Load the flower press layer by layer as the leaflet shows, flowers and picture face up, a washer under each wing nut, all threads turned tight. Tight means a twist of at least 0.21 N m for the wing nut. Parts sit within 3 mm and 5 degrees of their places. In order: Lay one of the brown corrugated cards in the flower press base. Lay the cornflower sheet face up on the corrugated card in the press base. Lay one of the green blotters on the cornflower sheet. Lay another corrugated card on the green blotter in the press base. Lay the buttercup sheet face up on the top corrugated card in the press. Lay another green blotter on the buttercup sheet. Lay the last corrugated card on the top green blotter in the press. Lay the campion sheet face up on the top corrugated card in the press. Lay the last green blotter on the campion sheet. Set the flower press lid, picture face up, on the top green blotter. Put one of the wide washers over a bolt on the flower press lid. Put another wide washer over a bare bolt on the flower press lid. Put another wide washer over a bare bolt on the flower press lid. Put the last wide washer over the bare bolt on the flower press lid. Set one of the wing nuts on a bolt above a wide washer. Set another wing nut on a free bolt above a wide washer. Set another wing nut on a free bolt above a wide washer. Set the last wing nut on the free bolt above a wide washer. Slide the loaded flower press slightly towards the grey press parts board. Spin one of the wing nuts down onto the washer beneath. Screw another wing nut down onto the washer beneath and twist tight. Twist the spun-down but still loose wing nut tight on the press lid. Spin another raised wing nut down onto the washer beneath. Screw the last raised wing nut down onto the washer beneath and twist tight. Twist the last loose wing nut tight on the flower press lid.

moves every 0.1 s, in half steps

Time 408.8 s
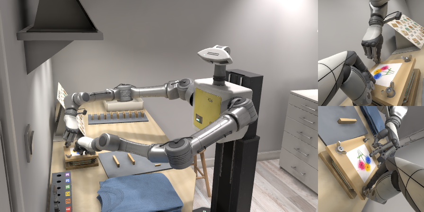C517 R384672623463592486545504411000t517539634i518559635m507548572r489544563e451625710 L409675602465586537582547468000t522453587i518445635m507453581r489456571e525638534

R504508501492518497500t501517494m500500497
Rt501517494m500500497r500501498
Rt501517494m500500497
Rt501517494m500501498r500501499
R504508501501498498500t501513495i501488495 Li501506497
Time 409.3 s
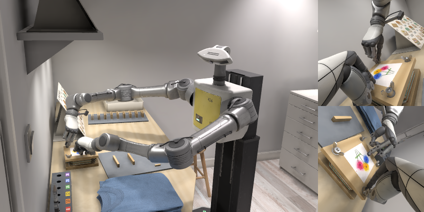C517 R384672623463592486541502409000t517539634i518559635m507548568r489545561e452625713 L409675602465586537582547468000t522453587i518445635m507453581r489456571e525638534

R504506501504490499500t500504499i500496499m500500501
R504504499508482501500t500499500i501500500r500499500
R504504501510476501500i501501500
R502504501510476501500i500501500
R502506501509480503500t500499500i500501500
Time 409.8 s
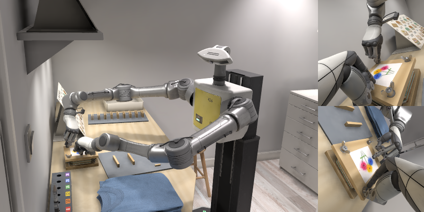C517 R385672624464592486557510418001t516537634i518560635m507548569r489544561e450624707 L409675602465586537582547468000t522453587i518445635m507453581r489456571e525638534

R502506501508486503500t500498500i500503500
R501504498504492499500t500497500i500504500
hold
Ri499502500
Ri499502500
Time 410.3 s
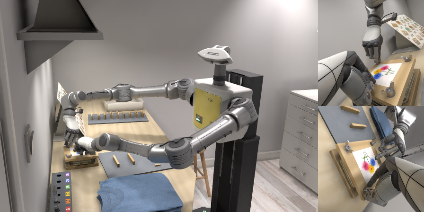C517 R385672624465593486561512422006t516534634i518564635m507548569r489544561e450624705 L409675602465586537582547468000t522453587i518445635m507453581r489456571e525638534

R501502498500502500500t500502500i498502501m499499511r500499511
R496502499496514492500t501505500i499499501
R494504498495526483500t500501500i500497501
R497504497494526487500i501495500
R499504497493522495500i501494500
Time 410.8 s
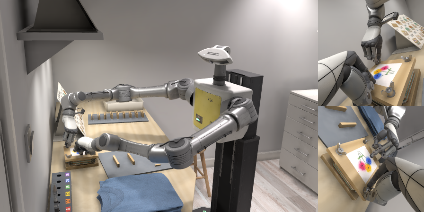C517 R385672624470595488548504412004t516534635i517561636m506547580r489543572e450624705 L409675602465586537582547468000t522453587i518445635m507453581r489456571e525638535

R500504500492524497500i500494500
R500506500491528497500t501506499i501496499r500500499
R498506499491528497500t502514496i502490495m500500498r500500497e507504528
R498504499491528495500t502521493i503484492m501500496
R498504499493528491500t503522493i503483492r500500497
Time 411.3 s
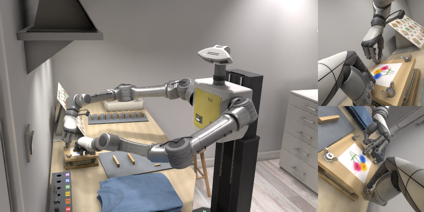C517 R384673624471595488524495403002t516535634i518559635m507547577r489543569e452626713 L409675602465586537582547468000t522453587i518445635m507453581r489456571e525638535

R499504497494528487500t502520494m500500497r500500497 Li500506498
R501504498494530487500t502520494m500500497r500500497
R501504498496528488500t502520494m500500497r500500497
R503504499498518493500t502520493m500500497r500501497
R503504499499508497500t503520493i501483493m500500497r500501497
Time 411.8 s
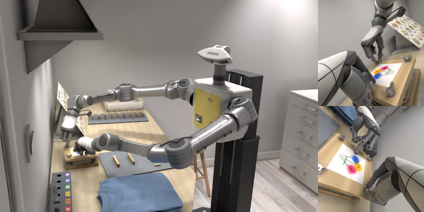C517 R384672624477597490504491400002t516535634i520559635m507547572r489544564e452626715 L409675602465586537582547468000t522453587i518445635m507453581r489456571e525638534

hold
Rt503520494m500500497r500501497
R503504497499506497500
R503504497497522490500
R501504498497538484500m500501498r500501499
